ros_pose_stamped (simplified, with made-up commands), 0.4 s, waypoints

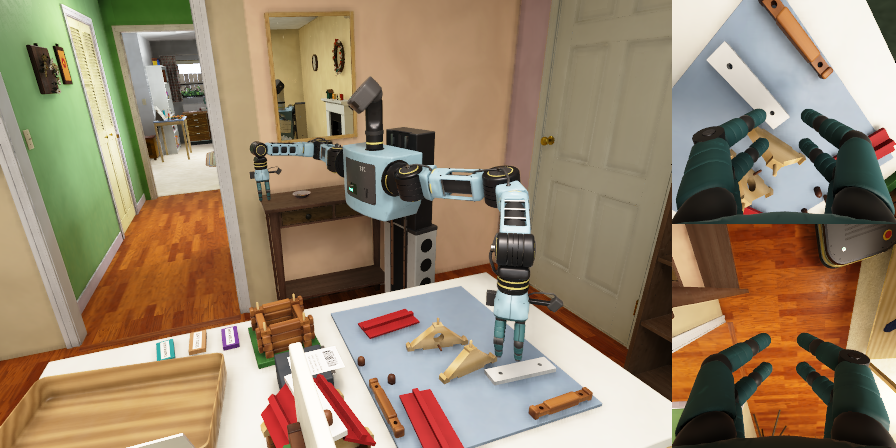R 309 -538 160, 0 0 -100, 26 96 0, 26, tips 18 -21 131, 19 21 131, -19 22 131, -19 -21 131. L 197 727 110, 2 8 -100, 82 57 6, 35, tips 19 25 131, 19 -26 131, -19 -25 131, -19 25 131. Base. Camera 831 1173 674, -43 -83 -36, -88 48 -5
right_pose: {position: {x: 0.3095, y: -0.5377, z: 0.1602}, orientation: {x: -0.133, y: -0.991, z: 0.001, w: 0.001}}
right_gripper: {position: 0.0264}
right_thumb: {thumb_x: 0.0185, thumb_y: -0.0212, thumb_z: 0.1312}
right_index: {index_x: 0.0186, index_y: 0.0214, index_z: 0.1308}
right_middle: {middle_x: -0.0186, middle_y: 0.0218, middle_z: 0.1309}
right_ring: {ring_x: -0.0186, ring_y: -0.0214, ring_z: 0.1310}
left_pose: {position: {x: 0.1975, y: 0.7269, z: 0.1104}, orientation: {x: -0.460, y: -0.887, z: -0.038, w: 0.010}}
left_gripper: {position: 0.0352}
left_thumb: {thumb_x: 0.0188, thumb_y: 0.0252, thumb_z: 0.1311}
left_index: {index_x: 0.0186, index_y: -0.0262, index_z: 0.1308}
left_middle: {middle_x: -0.0186, middle_y: -0.0252, middle_z: 0.1308}
left_ring: {ring_x: -0.0186, ring_y: 0.0252, ring_z: 0.1308}
base: {forward: 0.0000, left: 0.0000, turn_left: 0.000}

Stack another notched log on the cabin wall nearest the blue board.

right_thumb: {thumb_x: 0.0185, thumb_y: -0.0206, thumb_z: 0.1312}
right_index: {index_x: 0.0186, index_y: 0.0215, index_z: 0.1308}
right_middle: {middle_x: -0.0186, middle_y: 0.0210, middle_z: 0.1308}
right_ring: {ring_x: -0.0186, ring_y: -0.0210, ring_z: 0.1309}
left_pose: {position: {x: 0.1660, y: 0.8049, z: 0.0764}, orientation: {x: -0.184, y: -0.980, z: -0.077, w: 0.002}}
left_thumb: {thumb_x: 0.0188, thumb_y: 0.0251, thumb_z: 0.1312}
left_index: {index_x: 0.0186, index_y: -0.0258, index_z: 0.1308}
left_middle: {middle_x: -0.0186, middle_y: -0.0251, middle_z: 0.1307}
left_ring: {ring_x: -0.0186, ring_y: 0.0252, ring_z: 0.1307}
